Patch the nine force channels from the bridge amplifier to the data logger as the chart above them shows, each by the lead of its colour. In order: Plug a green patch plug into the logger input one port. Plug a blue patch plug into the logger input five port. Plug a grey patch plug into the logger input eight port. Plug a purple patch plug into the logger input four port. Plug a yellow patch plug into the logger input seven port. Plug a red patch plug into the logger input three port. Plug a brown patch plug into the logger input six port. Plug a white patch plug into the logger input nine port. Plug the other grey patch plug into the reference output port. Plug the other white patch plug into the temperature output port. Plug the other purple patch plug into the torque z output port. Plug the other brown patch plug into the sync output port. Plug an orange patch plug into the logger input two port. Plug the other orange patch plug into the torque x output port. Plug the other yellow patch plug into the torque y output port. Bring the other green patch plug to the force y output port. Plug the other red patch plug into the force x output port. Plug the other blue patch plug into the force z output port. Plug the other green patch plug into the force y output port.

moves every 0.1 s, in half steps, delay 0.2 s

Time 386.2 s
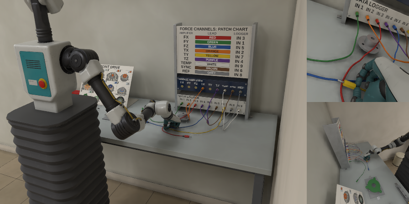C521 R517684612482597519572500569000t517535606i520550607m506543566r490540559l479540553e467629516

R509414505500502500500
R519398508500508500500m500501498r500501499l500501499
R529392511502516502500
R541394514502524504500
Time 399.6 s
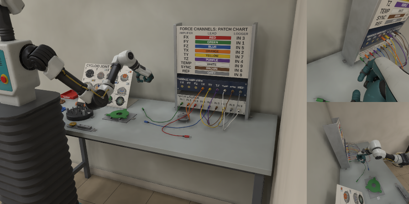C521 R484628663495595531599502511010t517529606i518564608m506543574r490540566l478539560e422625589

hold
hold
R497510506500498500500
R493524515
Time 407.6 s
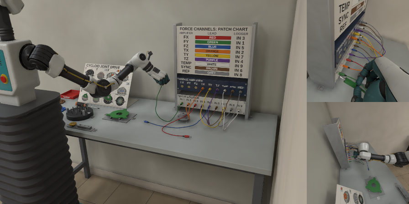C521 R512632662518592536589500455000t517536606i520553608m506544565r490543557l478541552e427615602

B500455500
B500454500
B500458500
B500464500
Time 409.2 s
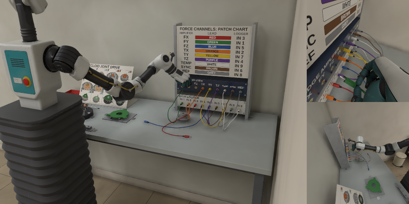C521 R545632647518592536589500455000t517536606i520553608m506544565r490543557l478541552e458615588

hold
R500504504
R503510508
R503518514
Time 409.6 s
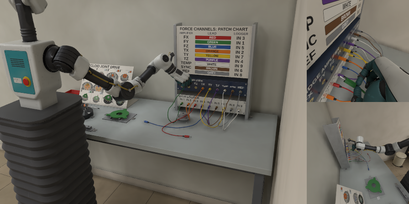C521 R545632647518592536589500455000t517536606i520553608m506544565r490543557l478541552e457615589

R503524516502500498500
R504536518
R506544518
R504542518
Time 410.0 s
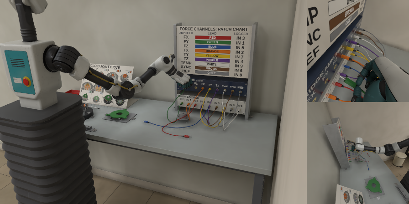C521 R546636650518591536589500455000t517536606i520553608m506544565r490543557l478541552e457615591

R503530512
R501514506t501503499i500496498
hold
hold
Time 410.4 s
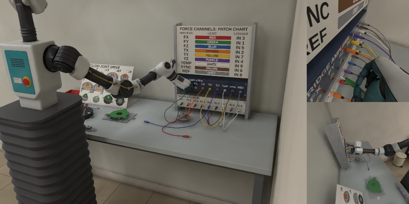C521 R547645654518591536589500455000t517536606i520553608m506544565r490543557l478541552e455614594

Rr500500501
hold
R498496500500498500500
R500496504500492500500
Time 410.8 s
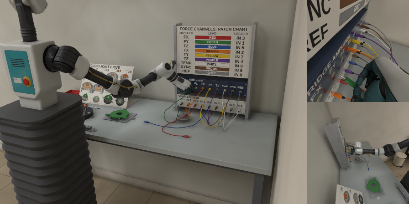C521 R547645654518591537589500455000t518536606i519552608m506544565r490542557l478541552e455614594

R501494506500488500500
R501494508500484500500
R503494508500486500500
R503496508
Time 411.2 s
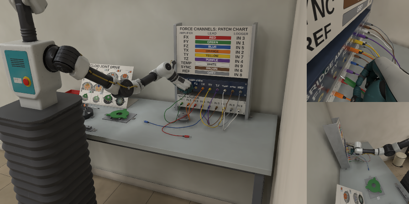C521 R548646655516591537592500460000t518536606i519552608m506544565r490543558l478541552e456613594

R501494506
R499496506
R498492504
R498490500502500500500
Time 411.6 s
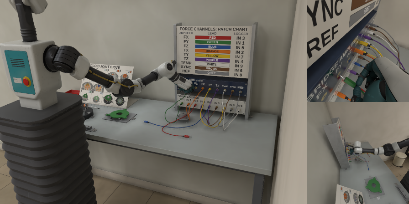C521 R549646656514591538594500465000t518536606i519552608m506544565r490543558l478541552e456612594

R496484498504500498500
R496484496506500497500
R496484498508500497500
R498484498508500497500
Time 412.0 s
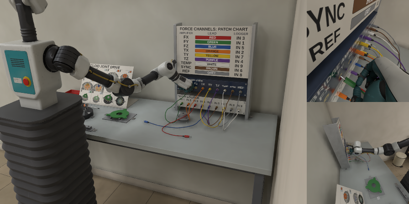C521 R549644657515591539594500465000t518536606i519553608m506544565r490543558l478541552e456612594

R498484500506500497500
R498484500506500497500t500504498
R496488502506500497500t500505498i501495497m500501499r499500499l501501500
Rt500506497i501494496m500501498r499500498l501501499
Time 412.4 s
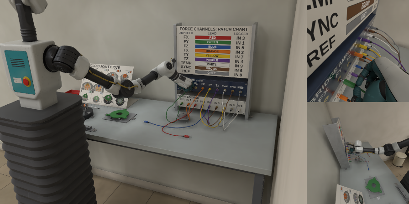C521 R549642657516589543594500465000t518536606i519553608m506544565r490543558l478541552e457613592

R498496504t501507497l500501499
Rt501508496i502493495
R499496506i502492495r500501499
hold
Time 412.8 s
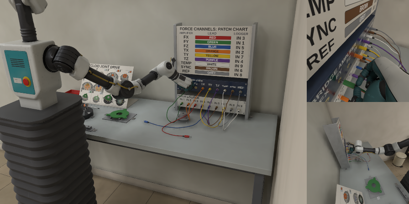C521 R549641657517588545594500465000t517536607i519553608m507545563r490543557l478542551e457614592

Rt501507496i499495498
Rt501505498i498497499
hold
Rt501506498i500495498r500499500
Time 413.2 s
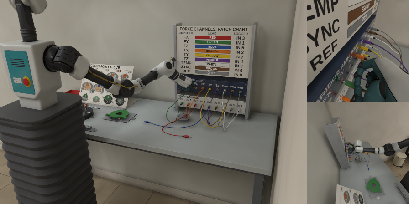C521 R549641658517588545594500465000t517539605i521549606m507545563r490543556l478542551e457613593

Rt501507497
Rt502508497i501494497
Rr500501500
hold
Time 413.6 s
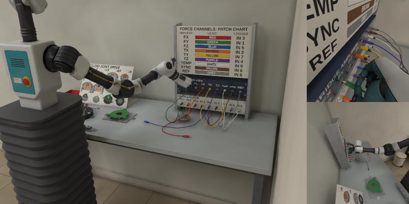C521 R549641658517588545594500465000t517539606i520549607m507545563r490542556l478542551e457613592

Rr500501499
Rt501506497i501496497r500499500
Rt501499499i500504499m500499505r500499502l500500502
Rt501491501i499513500m500497506r500499505l501497505
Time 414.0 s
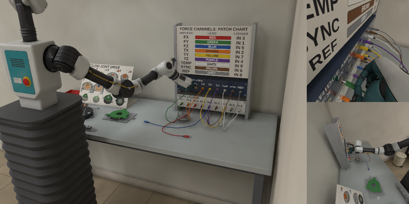C521 R549641658517588545594500465000t517540606i520550607m507545563r490543556l478542551e457613592

Rt500488501i498515501m500499505r500498506l501496506
Rt500491501m500500506r500499504l501498506
Rt500496500m500501506
Ri500501500r500500502
